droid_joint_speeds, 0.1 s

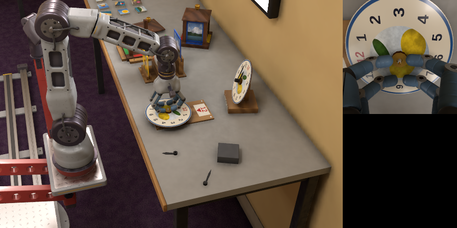R joints 13 -5 120 0 65 168, 656 -81 28, 0 0 -100, -100 1 0, 18, tips 18 -17 130, 18 17 131, -18 12 129, -18 -11 129. Torso joints 94. Camera 249 -1426 1132, 23 74 -63, 96 -29 1

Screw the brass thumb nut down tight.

[-0.01, 0.00, 0.02, -0.01, -0.02, -0.14, 0.88, -0.001, -0.009, 0.009, 0.000, 0.033, 0.013, 0.000, 0.006, 0.014, 0.000, -0.006, 0.014, 0.000]
